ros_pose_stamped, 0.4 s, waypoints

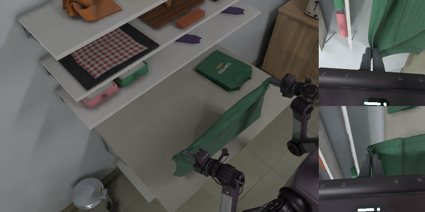R 492 -315 425, 94 -1 -34, -34 0 -94, 5. L 496 295 421, 93 11 -34, -34 0 -94, 4. Base. Camera 102 711 1495, 49 -37 -79, -66 -75 -6
right_pose: {position: {x: 0.4922, y: -0.3155, z: 0.4248}, orientation: {x: -0.578, y: 0.581, z: -0.407, w: 0.404}}
right_gripper: {position: 0.0047}
left_pose: {position: {x: 0.4965, y: 0.2947, z: 0.4214}, orientation: {x: -0.600, y: 0.557, z: -0.372, w: 0.437}}
left_gripper: {position: 0.0042}
base: {forward: 0.0000, left: 0.0000, turn_left: 0.000}

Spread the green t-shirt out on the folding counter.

right_pose: {position: {x: 0.4885, y: -0.3179, z: 0.4769}, orientation: {x: -0.561, y: 0.563, z: -0.432, w: 0.428}}
right_gripper: {position: 0.0000}
left_pose: {position: {x: 0.4926, y: 0.2935, z: 0.4737}, orientation: {x: -0.582, y: 0.540, z: -0.401, w: 0.457}}
left_gripper: {position: 0.0000}
base: {forward: 0.0000, left: -0.0001, turn_left: 0.000}
